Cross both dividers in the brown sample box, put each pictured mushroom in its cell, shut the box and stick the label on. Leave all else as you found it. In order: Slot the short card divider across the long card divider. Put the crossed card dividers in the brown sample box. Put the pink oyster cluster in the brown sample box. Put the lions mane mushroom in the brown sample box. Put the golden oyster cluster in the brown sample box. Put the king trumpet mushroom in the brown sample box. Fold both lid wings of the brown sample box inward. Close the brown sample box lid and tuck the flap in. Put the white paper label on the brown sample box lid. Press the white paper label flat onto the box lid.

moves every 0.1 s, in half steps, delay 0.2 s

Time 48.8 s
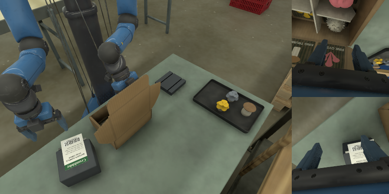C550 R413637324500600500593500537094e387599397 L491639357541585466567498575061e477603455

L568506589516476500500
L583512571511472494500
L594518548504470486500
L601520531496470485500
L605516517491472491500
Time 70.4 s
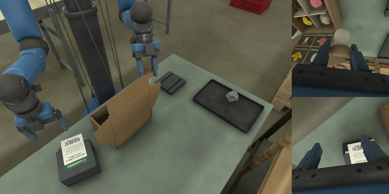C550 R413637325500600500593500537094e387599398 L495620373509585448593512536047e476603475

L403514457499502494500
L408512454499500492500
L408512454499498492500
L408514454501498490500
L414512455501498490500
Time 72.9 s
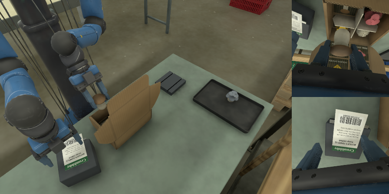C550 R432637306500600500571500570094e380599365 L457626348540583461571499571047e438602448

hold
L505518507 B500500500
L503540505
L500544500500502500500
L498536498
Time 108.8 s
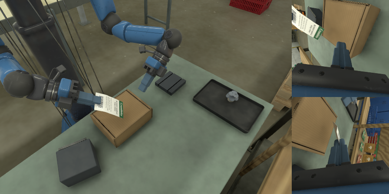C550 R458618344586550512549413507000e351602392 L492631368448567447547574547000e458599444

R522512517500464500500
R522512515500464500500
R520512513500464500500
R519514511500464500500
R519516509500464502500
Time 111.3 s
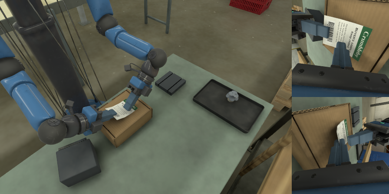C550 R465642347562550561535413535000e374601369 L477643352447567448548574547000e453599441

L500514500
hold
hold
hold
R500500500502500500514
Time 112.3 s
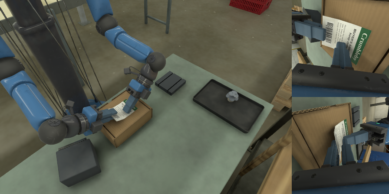C550 R466642348562550561535413535015e374601369 L476645352447566447547575546000e453599441

R495498493
R484498484 L500504500502500500500
R475498474
R472498472
R474498472
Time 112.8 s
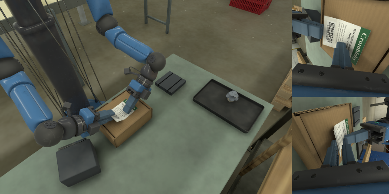C550 R463641345562550561535413535015e374601368 L476645352447566448547575547000e453599441

R477498474
R485492482
R493480493
R506478511497500504500
R521488533493498509500
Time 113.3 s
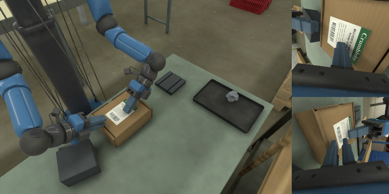C550 R457640339562550561535413535015e373601367 L476645352447566448547575547000e454599441

R535498554488500512500
R546500569484500516500
R546504569484500516500
R537508554488500510500
R527518536495500505500
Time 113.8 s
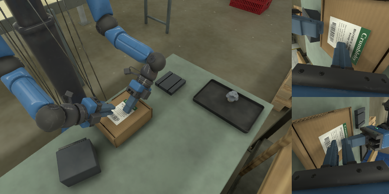C550 R465638352556562555544422544015e372602372 L476645352447566448547575547000e454599441

R519526521
R511526510
R505522505500500500500
R502516500
hold
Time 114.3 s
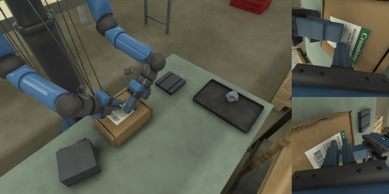C550 R471643360553566553547425547015e374602374 L476645352447566448547575547000e454599441

R500502498 L500502500
R500494498 L500494500
R491492491 L505492507
R475494474 L516494516
R472502474 L516500516
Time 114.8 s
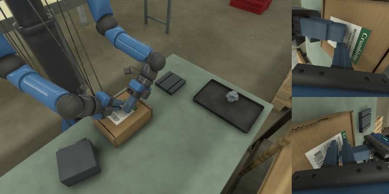C550 R471643359553567553547425547015e374602374 L477644352447567448547575547000e453599441

R484510487 L509508509
R496510497 L502510502
R500506500 L500506500
R500502500 L500502500
R500496500 L500494500
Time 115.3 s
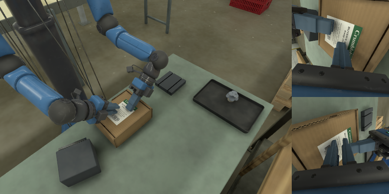C550 R467644355553566552547425547014e372602373 L479645354447567448547575547000e454599441

R491492491 L505492505
R475494476 L516494514
R472500474 L516500516
R486508488 L507508509
R498512498 L502512502
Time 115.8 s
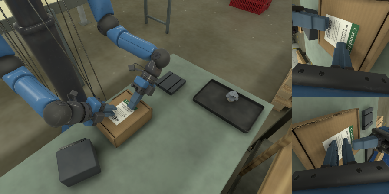C550 R463643351553567552547425547015e371602373 L482644357447567448547574547000e455599442

hold
R502502500 L500502500
R500496500 L500494500
R518492488 L484492512
R547492469 L455494532
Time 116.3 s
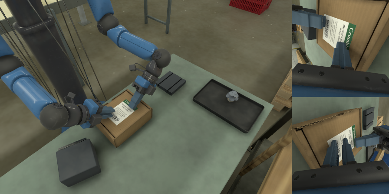C550 R462644351553566552547425547014e371602373 L482645357447567448547575547000e455599442

R549498467 L448502535
R525506483 L473510518
R505510497 L493512505
hold
R500502500 L500500500
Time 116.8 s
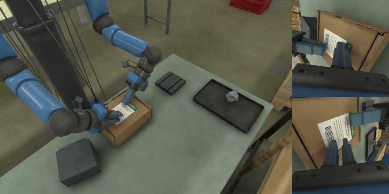C550 R470644346553566553547425547014e379600367 L474645362447567448548574547000e448602449

R500496500 L500494500
R509492509 L491492491
R526494526 L474494472
R528500528 L472500472
R514508516 L484508486
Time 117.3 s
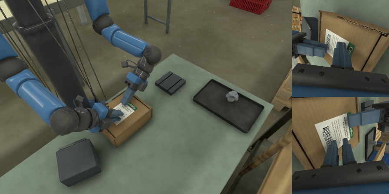C550 R472643347553567553547425547015e379600367 L472644361447567448547574547000e447602448

R501510504 L496510497
R500506500
R500500500 L502500500
R500490500 L502488500
R493474493 L507472507
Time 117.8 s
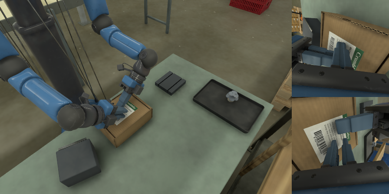C550 R475644350553566552547425547014e380600368 L469645358447567448547575547000e447602448

R483458481 L517458519
R478462483 L517462519
R489480492 L509482509
L502496502
hold
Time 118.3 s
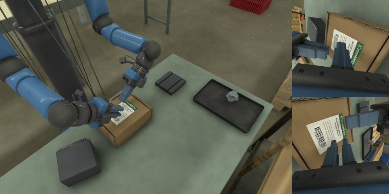C550 R472636347553567552547425547015e379600367 L472638361447567448547574547000e447602448

hold
hold
R479486493500500500540 L507494519500500500540
R458472484500500500540 L515488539500500500540
R443460477500500500540 L524482556500500500540
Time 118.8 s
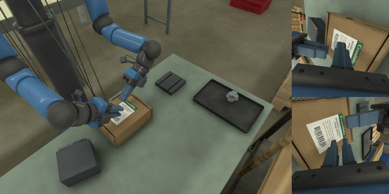C550 R472636347553567553547425547015e379600367 L473638361447567448547574547000e447602448

R431452472500500500540 L528478569500500500540
R428448469500500500534 L530478573500500500540
R429450471 L530480569500500500526
R443460477 L524484556
R460474484 L517490539
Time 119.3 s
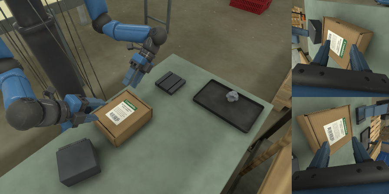C550 R454624339553567552548425547055e373601369 L480632378447567447547575547055e445602453

R481488491 L507494519
R494496497
hold
hold
hold
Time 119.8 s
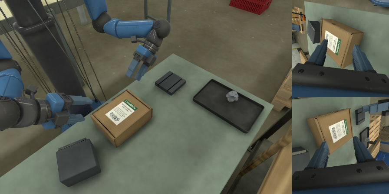C550 R447619336553567552548425547060e371602368 L483630385447567448547575547060e445603455

L500500500
hold
hold
hold
hold
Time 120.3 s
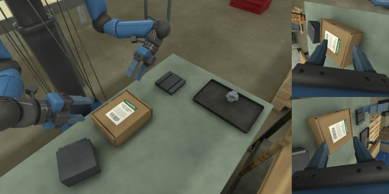C550 R447619337553567552548425547060e371602368 L483630385447567448547575547060e445603455

hold
hold
hold
hold
hold
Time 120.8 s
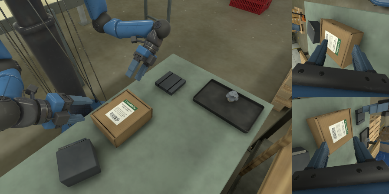C550 R447619337553567552548425547060e371602368 L483630385447567448547574547060e445603455

done
